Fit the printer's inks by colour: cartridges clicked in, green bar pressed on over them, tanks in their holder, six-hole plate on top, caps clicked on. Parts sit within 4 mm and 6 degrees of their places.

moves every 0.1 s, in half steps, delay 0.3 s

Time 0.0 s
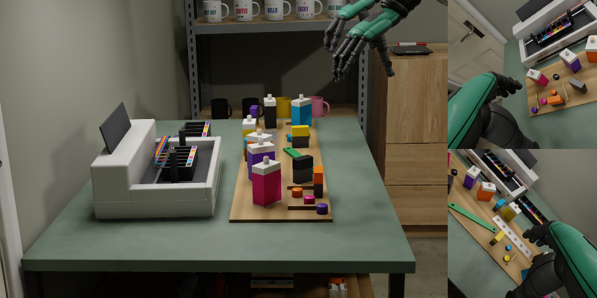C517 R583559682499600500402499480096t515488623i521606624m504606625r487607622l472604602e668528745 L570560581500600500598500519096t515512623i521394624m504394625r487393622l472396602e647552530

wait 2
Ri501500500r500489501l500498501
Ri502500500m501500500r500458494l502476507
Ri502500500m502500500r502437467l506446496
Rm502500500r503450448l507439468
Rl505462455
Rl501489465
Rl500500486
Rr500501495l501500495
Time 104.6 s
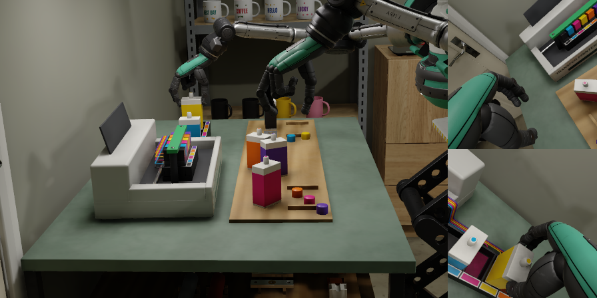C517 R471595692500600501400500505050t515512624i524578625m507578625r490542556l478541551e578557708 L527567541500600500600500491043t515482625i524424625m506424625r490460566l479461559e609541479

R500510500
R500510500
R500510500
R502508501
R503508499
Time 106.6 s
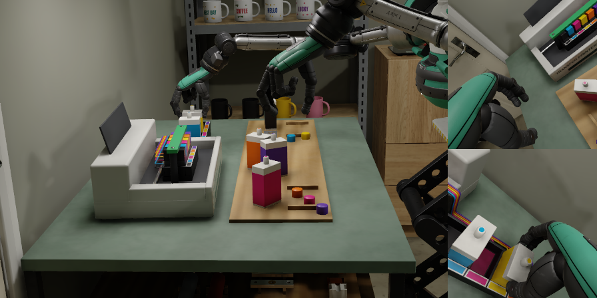C517 R471604692500600501400500506050t515512624i524578625m507578625r490542556l478541551e579561708 L527567541500600500600500491043t515482625i524424625m506424625r490460566l479461559e609541479

R503494499t500499500i500501500m500501500r500499500
R504476497t500498500i500502500m500502500
R507452490t500498500i500502500m500502500
R522440466500496500500t500495500i500506500m500506500r500500501l500499501
R539440441500490500500t500492500i500510500m500510500r500499504l501498503
R551450424500488500500t500494500l501498505e519486522
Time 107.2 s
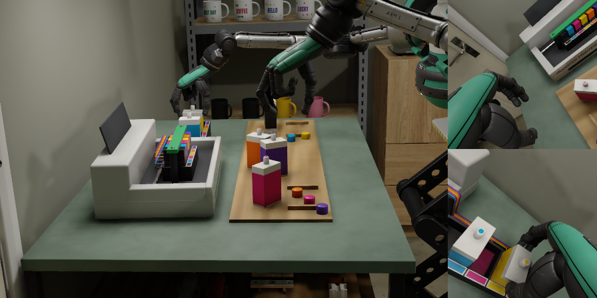C517 R472601692500600501400500506056t515510625i524581626m507581625r490541556l478541551e579560708 L527567541500600500600500491043t515482625i524424625m506424625r490460566l479461559e609541479

R556462418498488499500r500499507e516488518
R558474412498486499500
R558478412499486497500r500500504l500500502
R559482411499486497500r500500502
R559486411498486499500r500500502l500500502
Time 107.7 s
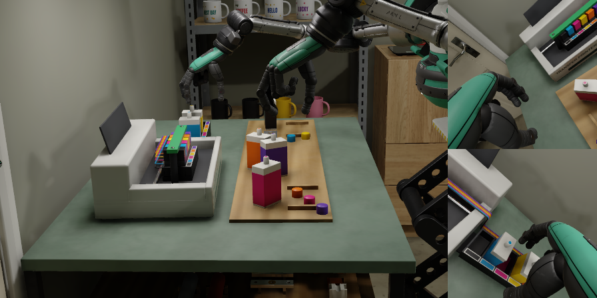C517 R483588675499600500400499497073t515503625i524591626m507591625r490540562l479539556e583557712 L527567541500600500600500491043t515482625i524424625m506424625r490460566l479461559e609541479

R559490411498486499500
R559492411499486497500l501500502
R560496409501486498500e485498489
R560500409500486500500
R558504412498488499500
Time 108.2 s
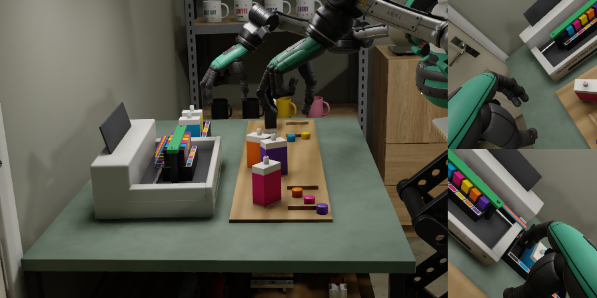C517 R499585652499600500401499485073t515502625i524591626m507591625r490540566l478539558e584558713 L527567541500600500600500491043t515482625i524424625m506424625r490460566l479461559e609541479

R558506412498488499500
R558516412499486497500
R557524416501486498500
R548532430500488500500
R535534448498492499500
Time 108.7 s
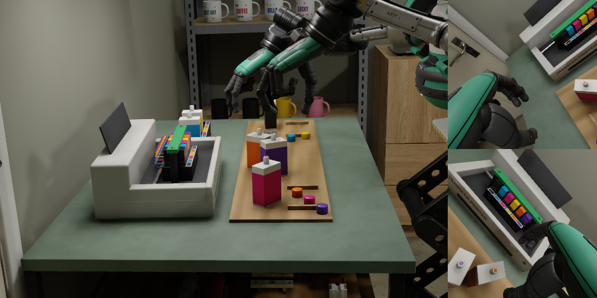C517 R514586629499600500404499473073t515502625i524591626m507591625r490540566l479539559e579559709 L527567541500600500600500491043t515482625i524424625m506424625r490460566l479461559e609542479

R521536470498496499500
R508532488e502508496
R504518497
R500504500
hold
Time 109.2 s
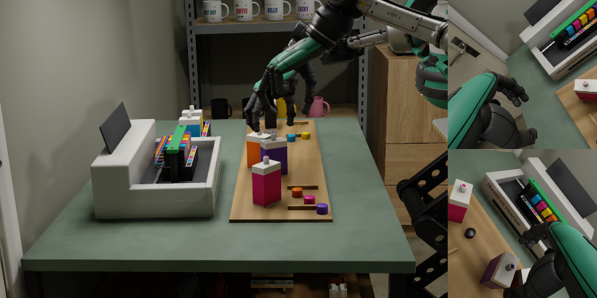C517 R524594615500600500406500466073t515502625i524591626m507591625r490540566l479539559e576564702 L527567541500600500600500491043t515482625i524424625m506424625r490460566l479461559e609542479

hold
R499518502t500502500i500499500m500497500
R496534503t500504500i500497500m500495500
R496542503i500496500
R499534502t500504500i500496500m500495500
R502528501t500504500i500496500m500495500
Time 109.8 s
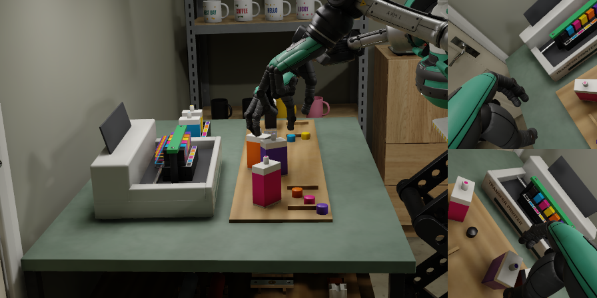C517 R524597615500600500406500466073t515503625i524591626m507591625r490540566l479539559e576565702 L527567541500600500600500491043t515482625i524424625m506424625r490460566l479461559e609541479

R500518500t500504500i500496500m500495500
R500508500t500504500i500496500m500495500
R500504500t500504500i500496500m500495500
Rt500504500i500495500m500495500
Rt500499500i500495500m500499500
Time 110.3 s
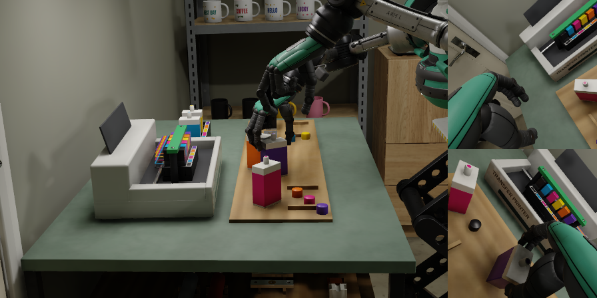C517 R523605615500600500406500466060t515509625i524585626m507582625r490540566l479539559e578568703 L527567541500600500600500491043t515482625i524424625m506424625r490460566l479461559e609541479

Ri500495500
Rt500504500i500498500m500497500
Rt501514499i499496499m499493498r500501498l500500498
Rt502523497i499492498m499490497r500500497
Rt502525496i499490498m499489497r500500497l501500497
